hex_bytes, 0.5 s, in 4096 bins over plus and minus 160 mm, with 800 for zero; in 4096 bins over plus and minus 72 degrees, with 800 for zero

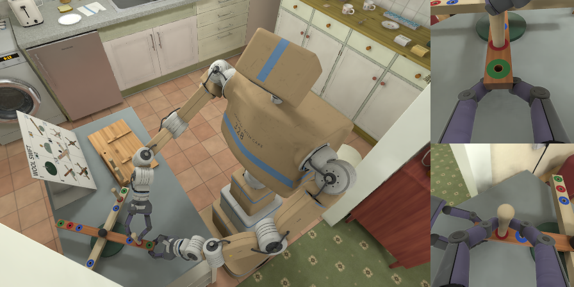R -287 974 288, -10 61 -78, -99 -2 11, 10, tips 0 -11 145, 0 15 146. L -247 1064 278, -81 56 17, 21 0 98, 0, tips 0 6 146, 0 -5 147. Base. Camera 1100, 1 80 60, 100 -1 0

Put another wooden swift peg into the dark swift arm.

7B180283A7F2804802FFF80080080080080080080C7FE7F7800800800FFF8007577728008DE717800800800
